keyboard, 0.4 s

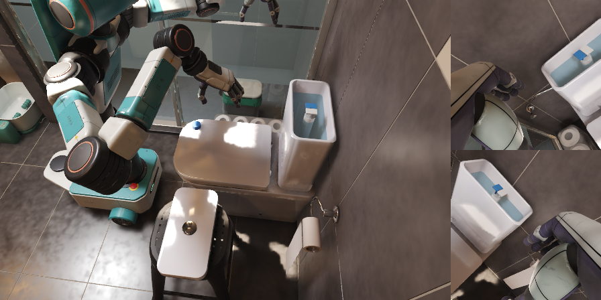R -11 586 631, 0 100 0, 100 0 8, 76, tips 15 2 122, 21 93 122, 4 93 123, -12 94 120, -28 93 103. L 118 546 985, 0 100 0, -99 0 12, 93, tips 15 10 122, 21 -103 119, 4 -105 123, -13 -106 119, -28 -102 98. Camera 1508, 0 79 61, 100 -1 0

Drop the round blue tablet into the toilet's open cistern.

R> a12 f48 w81 q7
